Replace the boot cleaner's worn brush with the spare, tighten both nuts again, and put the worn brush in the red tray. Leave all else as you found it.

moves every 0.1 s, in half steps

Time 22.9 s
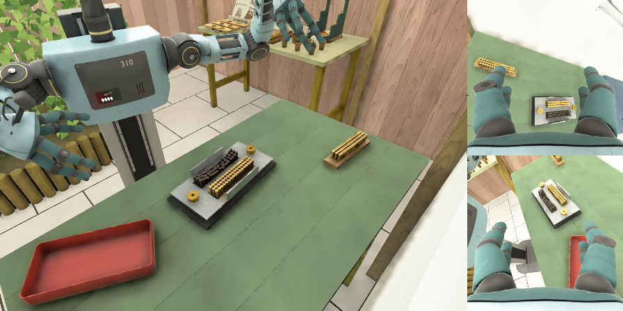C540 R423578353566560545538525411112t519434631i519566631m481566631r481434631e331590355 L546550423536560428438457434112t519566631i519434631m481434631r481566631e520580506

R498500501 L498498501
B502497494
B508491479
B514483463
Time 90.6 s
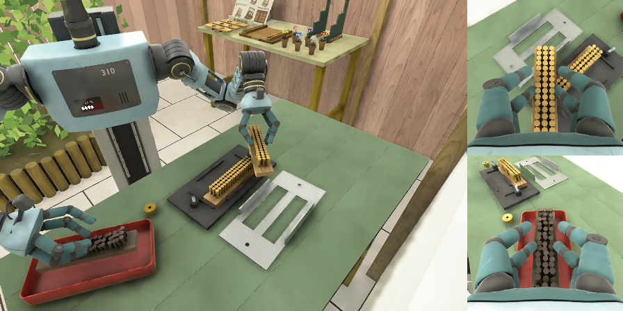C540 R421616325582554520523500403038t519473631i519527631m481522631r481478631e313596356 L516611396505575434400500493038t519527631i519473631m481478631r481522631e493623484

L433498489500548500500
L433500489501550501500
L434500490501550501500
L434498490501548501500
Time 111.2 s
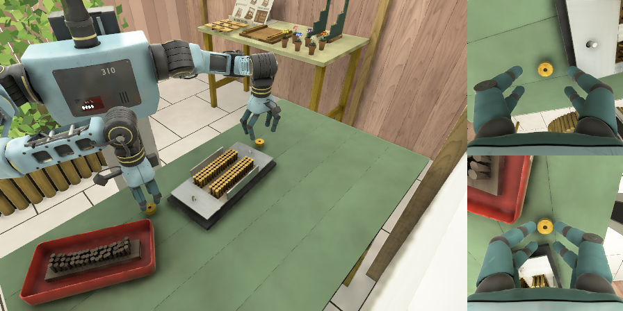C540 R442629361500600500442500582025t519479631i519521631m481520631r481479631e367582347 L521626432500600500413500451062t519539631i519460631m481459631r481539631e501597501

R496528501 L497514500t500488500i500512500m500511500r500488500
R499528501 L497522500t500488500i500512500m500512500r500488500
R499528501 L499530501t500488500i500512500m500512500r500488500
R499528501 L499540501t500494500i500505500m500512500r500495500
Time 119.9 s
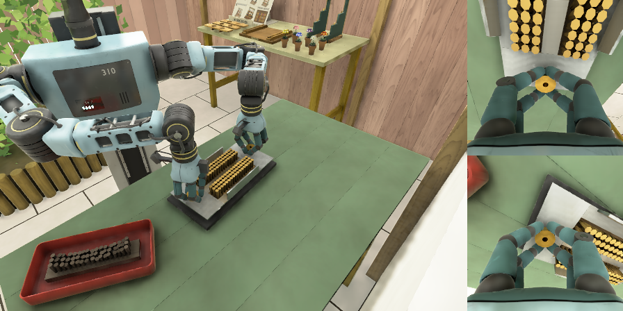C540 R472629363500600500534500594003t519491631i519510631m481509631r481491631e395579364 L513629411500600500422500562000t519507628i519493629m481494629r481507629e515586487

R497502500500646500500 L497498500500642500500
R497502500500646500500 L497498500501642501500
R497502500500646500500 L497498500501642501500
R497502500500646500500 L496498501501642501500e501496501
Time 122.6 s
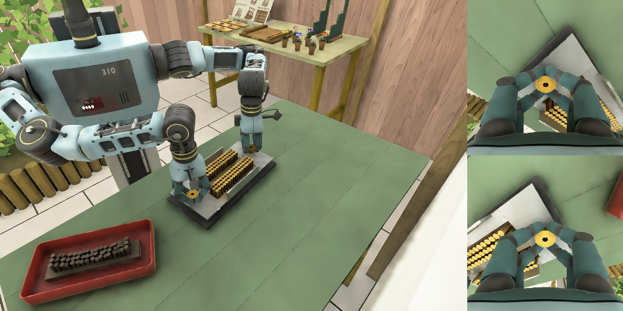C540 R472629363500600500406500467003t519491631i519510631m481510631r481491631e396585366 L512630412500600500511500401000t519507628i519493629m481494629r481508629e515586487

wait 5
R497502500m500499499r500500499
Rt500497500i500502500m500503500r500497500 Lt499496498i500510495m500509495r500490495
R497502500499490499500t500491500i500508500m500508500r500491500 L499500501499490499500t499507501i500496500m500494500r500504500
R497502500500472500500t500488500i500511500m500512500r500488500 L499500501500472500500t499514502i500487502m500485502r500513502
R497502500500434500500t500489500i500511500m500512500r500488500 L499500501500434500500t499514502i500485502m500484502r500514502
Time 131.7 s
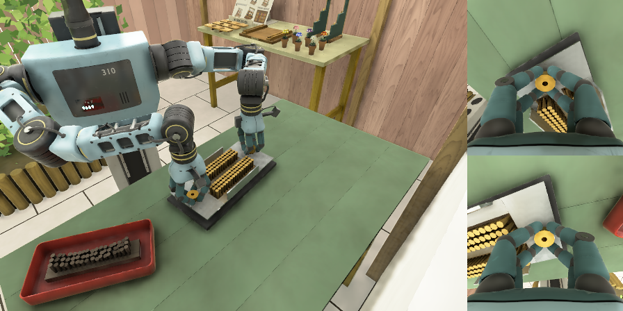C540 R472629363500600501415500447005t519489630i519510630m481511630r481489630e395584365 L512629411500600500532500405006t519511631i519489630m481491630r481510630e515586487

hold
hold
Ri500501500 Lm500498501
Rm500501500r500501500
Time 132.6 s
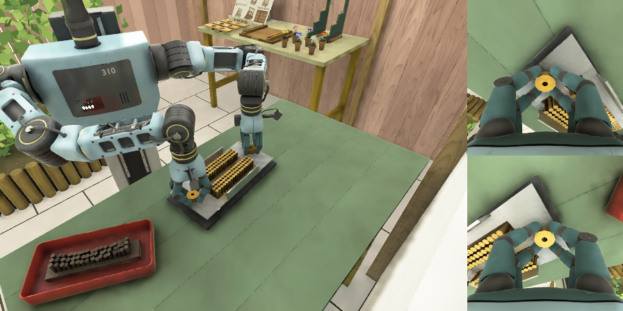C540 R472629363500600500406500465014t519485631i519515630m481515631r481486631e396585366 L513629412500600500513500401014t519516631i519485631m481486631r481515631e515586487

R497498500500454500500i500507501m500506501r500492501 L499498501500456500500t500505500i500493500m500492500r500507500
R497498503500416500500i500503500 L497498500500416500500i500496500m500496500r500503500
R497498503501382499500r500498500 L496498501499382499500i500499500m500499500
R497498503501366499500 L496498501499364499500e500498500
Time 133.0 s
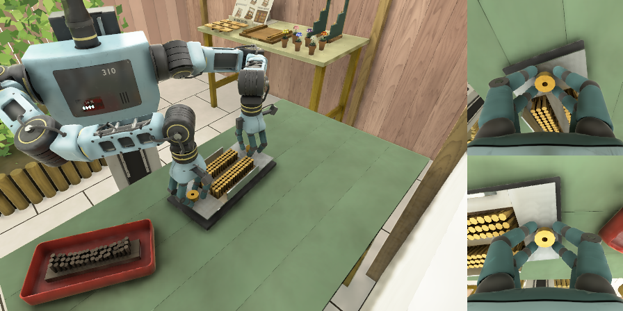C540 R472629363500600500434500425022t519481631i519519631m481519631r481480631e396584365 L513629411500600500558500418023t519519631i519481631m481481631r481519631e515587487

R497498500500358497500 L496498501500358500500
R497498500499356499500e499486496 L497498500500356500500
R497498500500356500500 L499498501500354500500
R496500501500356500500 L499498501500354500500
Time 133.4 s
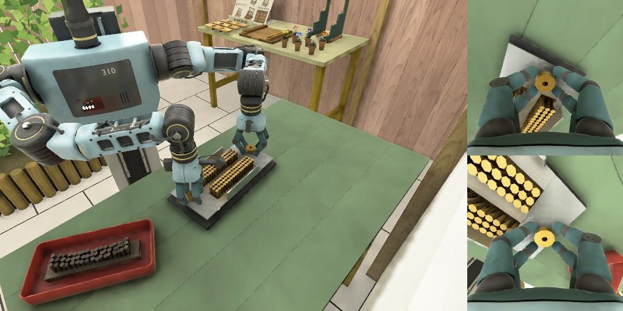C540 R472629363500600500511500401022t519481631i519519631m481519631r481481631e395582365 L513629411500600500599500488022t519519631i519481631m481481631r481519631e515587487

R496500501500356500500 L499500501500354500500
R497498500500356500500 L497500500500356500500
R497498500500356500500e501486499 L497498500500356500500e501498499
R499498501500356500500 L499498501500356500500
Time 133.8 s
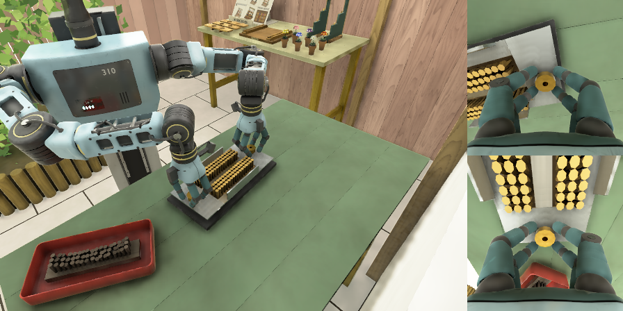C540 R472629363500600500581500441022t519481631i519519631m481519631r481481631e395581364 L513629411500600500576500565022t519519631i519481631m481481631r481519631e515588486

R497498503500356500500 L499498501500354500500
R496498501500356500500 L497498503500354500500
R497498500500356500500 L497498503500354500500
R497500500500356500500e501490501 L496498501500356500500e500500500
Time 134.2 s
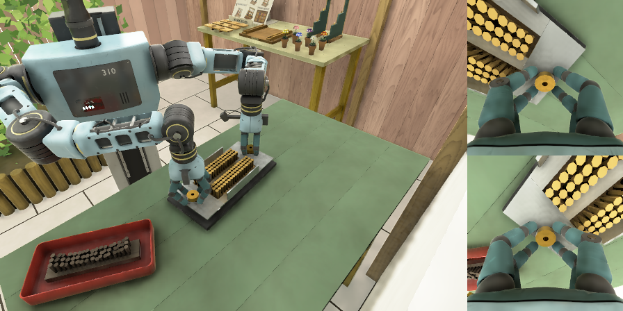C540 R472629363500600500598500520022t519481631i519519631m481519631r481481631e395580364 L512629412500600500502500600022t519519631i519481631m481481631r481519631e515589486

R499500501500356500500 L497498500500356500500
R497500503500356500500 L497498500500356497500
R497498503500356500500 L499500501500354497500
R497498503500356500500 L499498501499354499500
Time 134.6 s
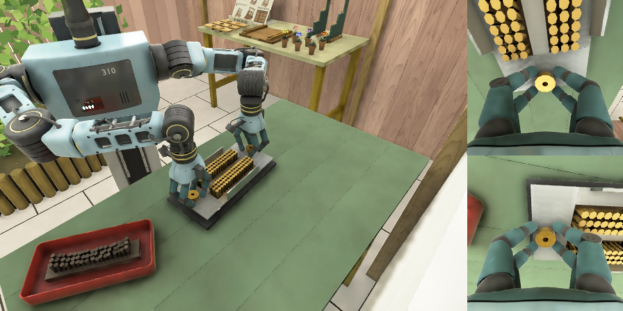C540 R472629363500600500552500586022t519481631i519519631m481519631r481481631e395579364 L513629411500600500427500569022t519519631i519481631m481481631r481519631e515589486

R497498500500356500500 L499498501500354500500e500502503
R497498500500356500500 L499498501500356500500
R497498500500356500500e501486501 L497498500500356500500
R497498503499356499500 L496498501499356499500
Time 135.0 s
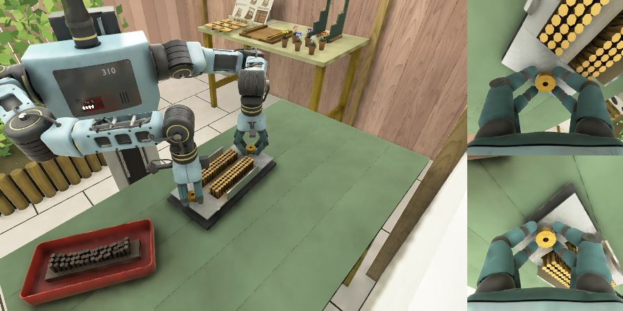C540 R472629363500600500471500596022t519481631i519519631m481519631r481481631e395578364 L513629411500600500400500492022t519519631i519481631m481481631r481519631e515589486

R497500503499356499500 L496498501499354499500
R497498503500356500500 L497500503499354499500e499500499
R496498501500366500500 L499500501500364500500
R497498500500382500500 L499498501500382500500
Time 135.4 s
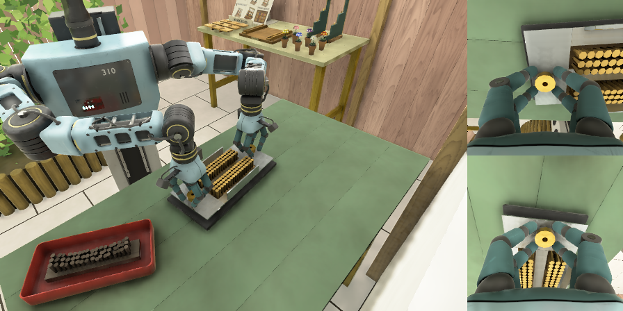C540 R472629363500600500411500546022t519481631i519519631m481519631r481481631e395577363 L513629411500600500437500422022t519519631i519481631m481481631r481519631e514590486

R497500500499414499500 L497498500500414500500
R497500500499450499500 L496498501501450499500
hold
R497498503
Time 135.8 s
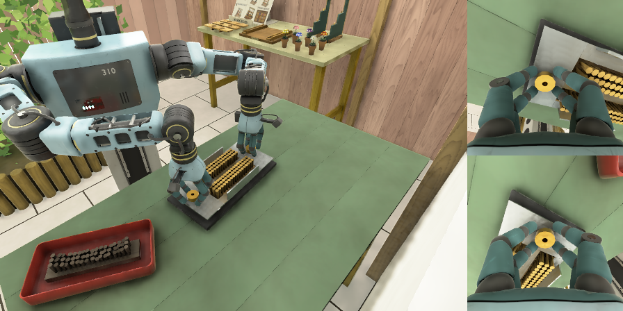C540 R472629363500600500402500518022t519481631i519519631m481519631r481481631e395577363 L512629411500600501463501407022t519519631i519481631m481481631r481519631e515591486

R497498503 L499498501
hold
Rt500506500i500496501m500494500r500505500 Lt500496500i500506500m500505500r500494500
hold
R497498500500502500500t500506500i500496500m500494500r500505500 L497498500500502500500t500496500i500506500m500505500
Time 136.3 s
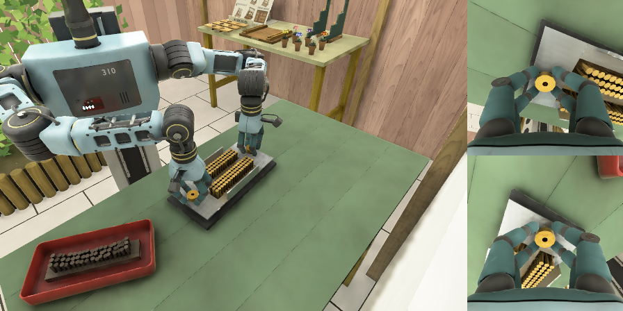C540 R472629363500600500402500518016t519485632i519517631m481516631r481483631e395577363 L513629411500600501463501407016t519517631i519485631m481484631r481516631e515590486

R497498500500512500500t500503499i500496499m500496499r500504499 L497498500500512500500t500496500m500504500r500497500
R496498501500528500500t500509496i500486495m500487495r500513495 L499498501500528500500t500495498i500510496m500509497r500490496
R497500503500564500500t500507497i500489496m500489496r500510496 L497500503499566501500t500488495i500520490m500519491r500480490
R497500503500602500500t500505498i500494497m500491496r500507497e503498503 L497500503499602501500t500485492i500526485m500524486r500474485
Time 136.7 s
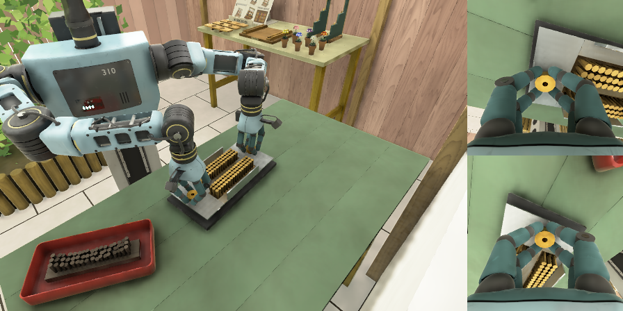C540 R472629363500600500406500533001t519491629i519508629m481512631r481489630e395577363 L513629412500600501449501414005t519511629i519489630m481490630r481512631e515591486

R499498501500628500500i500496498m500491496r500507497 L497498500500628500500t500493497i500516492m500513493r500483492
R497498500500640500500 L497496500500640500500t500494498i500514494m500512495r500486494e503490500
R497498500500642500500t499503499i500495498m500490496r500507497 L497496500500644500500r500486494
R497498500500644500500i500494498m500489496r500508497 L497496500500646500500t499494498
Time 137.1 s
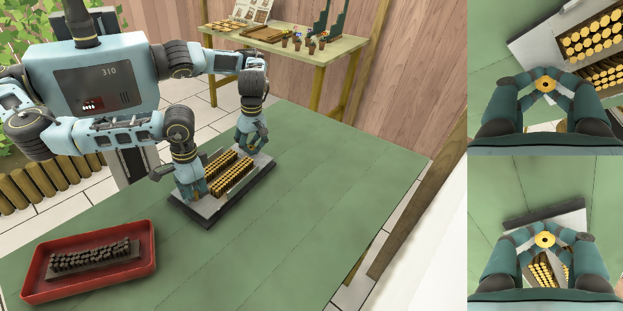C540 R472629363500600500454500589001t519491629i519508629m481512631r481489630e395577363 L513630412500600500404500473000t520508628i519492629m481493629r481508629e515590486

R497498500500644500500 L497496500500646500500t499495498i500513494m500511495r500487494
R497498500500644500500t500503499i500495498 L496498501500646500500t499496499i500510495m500508496r500490495e501492501
R497498500500644500500m500490496e501504504 L496498501500644500500t499498500i500507497m500506498r500492497
R497498500500646500500i500496498m500492497r500505498 L496498501501644501500t499499500i500505498m500504498r500494498
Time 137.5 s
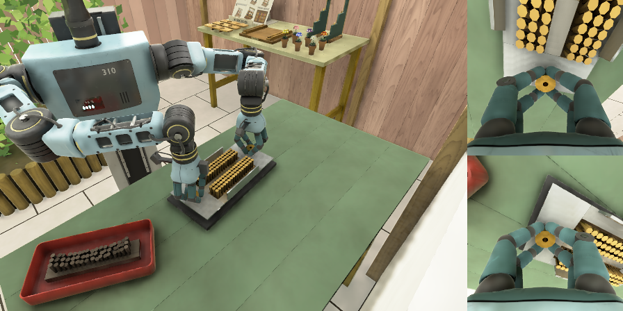C540 R472630363500600500534500594000t519492629i519508629m481511630r481490629e395579364 L513629411501600500416500554000t519508629i519492630m481493629r481508630e515589486

R497498500499646499500t500502500i500497499 L496498501501646501500t499500500i500504499m500503499r500496499
R497498500499644499500t500501500i500498499m500494498r500504499e499502501 L496498501501646501500t499501500i500502499m500501499r500498499
R497498500500644500500i500498500r500503499 L497498503500646500500t499502501i500501499m500501500r500499499
R497498500500644500500t499500500i500499500m500495499r500502500 L497498503500646500500m500499500r500499500
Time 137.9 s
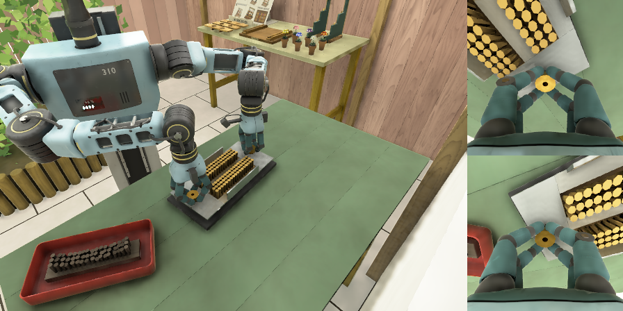C540 R472629363500600500593500538001t519491630i519508629m481511631r481490630e395579364 L513629411500600500484500599003t519509629i519490630m481492630r481509630e515588486

R497498500500646500500i500500501m500497499r500501500 L499498501500646500500i500501500r500499500e501494501
R496500498499646499500t499499500i500501500r500501500 L497498500500644500500t500502501i500501500r500500501
R496500498499644499500m500498499r500501500e501506501 L497498500500644500500m500499501
R496500498500644500500i500502500r500501500 L497500500500644500500i500501500r500501500
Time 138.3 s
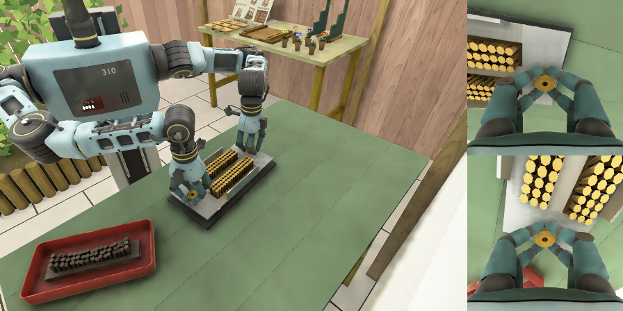C540 R472629363500600500590500456002t519490630i519509630m481512631r481489630e395581364 L513629411500600500562500578005t519510630i519489631m481491630r481510631e515588486

R494500500500644500500t500499501i500502501r500499500 L497500503500646500500
R494500500500644500500r500500499 L497500503500646500500i500501500
R496500501500644500500r500501499e501506501 L497500503501646499500m500498500e500492500
R496500501500646500500r500501500 L496500501501646499500
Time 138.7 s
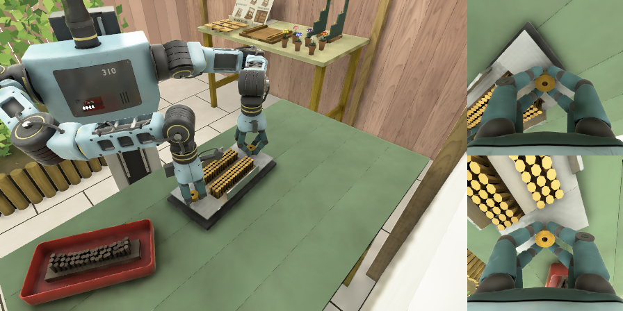C540 R472629363500600500529500404004t519489631i519509630m481512631r481489630e395582365 L513629411500600500600500506006t519511631i519489631m481491630r481510631e515588487

R496500501499646499500 L497500503500646500500i500500499
R496500501500644500500m500499500r500500501 L499500501500646500500
R496500501500644500500e504508504 L499500501500644500500m500498501
R496500501500642500500 L499498501500642500500
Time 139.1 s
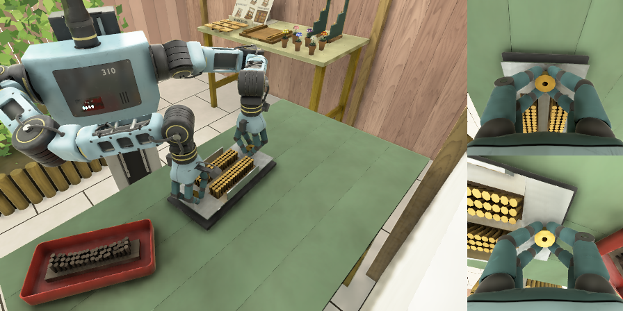C540 R472629363500600501448501414004t519489631i519510630m481512631r481489631e395584365 L512630411500600500571500430007t519511631i519488630m481491630r481511631e515587486

R496500501499626501500i500502501 L499498501500628500500i500502500m500499501r500499500e501492501
R497500500500604500500 L499500501500606500500t500499500i500503500m500501500
R499500501500568500500 L499500501500568500500
Lm500499500
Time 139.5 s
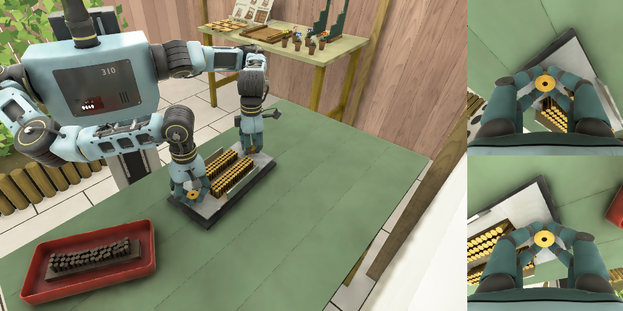C540 R472629363500600500408500461006t519489631i519511631m481512631r481489631e395585365 L512630411500600500516500401006t519511631i519489631m481491630r481511631e515586487

L499500501500512500500t499500500i500501500
hold
hold
hold
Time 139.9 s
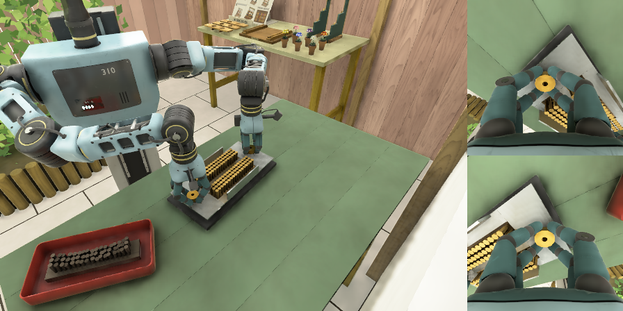C540 R472629363500600500406500467006t519489631i519511631m481512631r481489631e396585366 L512630411500600500510500401006t519511631i519489631m481491630r481511631e515586487

Rt500499500i500501500m500500499r500499500 Lt500501500i500500499m500498501r500501500
R497500500500498500500t500496500i500504500m500503500r500496500 L499500501500498500500t500504500i500497500m500495501r500504500
R497500500500488500500t500493500i500507500m500506500r500493500 L499500501500490500500t500506500i500493500m500492501r500507500
R497500500500472500500t500493500i500507500m500507500r500492500 L497498500500472500500t500507501i500492501m500491501r500508501
R497498500500436500500r500493500 L497498500499436499500t500505500i500493500m500492500r500507500
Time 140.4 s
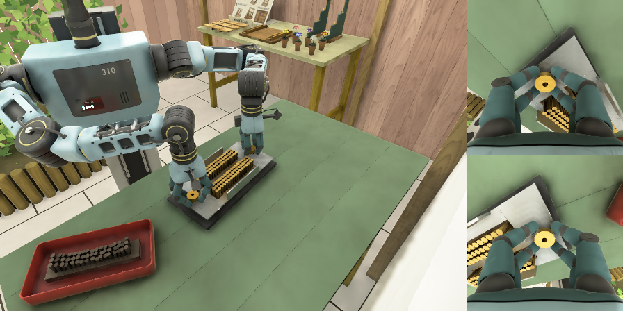C540 R472630363500600500410500457019t519482631i519517631m481517631r481483631e395585366 L513630411500600500520500402019t519518631i519483631m481483631r481517631e515586487

R497498503500398500500i500503500r500497500 L497498500499398499500i500497500m500496500
R497498503499372499500m500501500e500486497 L497498503500372500500r500502500e501498499
R497498503499362499500 L497498503500360500500
R496500501500358500500 L499498501500356500500
